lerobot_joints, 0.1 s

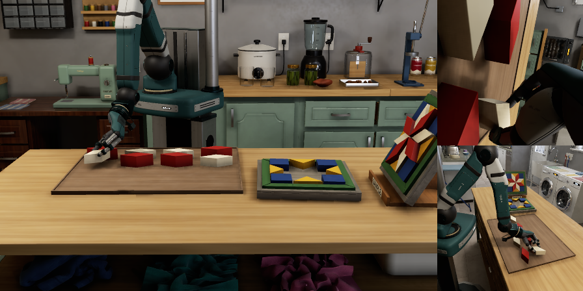R joints -17 31 141 -51 -64, 528 115 57, 68 -36 -64, 47 88 0, 22, tips 15 20 125, 15 72 125, 6 43 70. Torso joints 653. Base. Camera 1630 1239 506, -82 -50 -27, -52 85 -1
{"j1.pos": -16.6, "j2.pos": 31.2, "j3.pos": 140.7, "j4.pos": -51.4, "j5.pos": -63.5, "grip.pos": 23, "thumb_x.pos": 15.1, "thumb_y.pos": 20.4, "thumb_z.pos": 124.7, "index_x.pos": 15.0, "index_y.pos": 71.8, "index_z.pos": 125.4, "middle_x.pos": 6.4, "middle_y.pos": 43.4, "middle_z.pos": 69.9, "t1.pos": 652.6, "forward.pos": 0.0, "left.pos": 0.0, "turn_left.pos": 0.0}

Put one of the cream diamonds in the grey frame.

{"j1.pos": -20.0, "j2.pos": 25.1, "j3.pos": 141.8, "j4.pos": -45.0, "j5.pos": -61.8, "grip.pos": 8, "thumb_x.pos": 15.2, "thumb_y.pos": 24.9, "thumb_z.pos": 124.2, "index_x.pos": 15.4, "index_y.pos": 67.5, "index_z.pos": 124.8, "middle_x.pos": 6.3, "middle_y.pos": 43.4, "middle_z.pos": 69.8, "t1.pos": 652.6, "forward.pos": 0.0, "left.pos": 0.0, "turn_left.pos": 0.0}
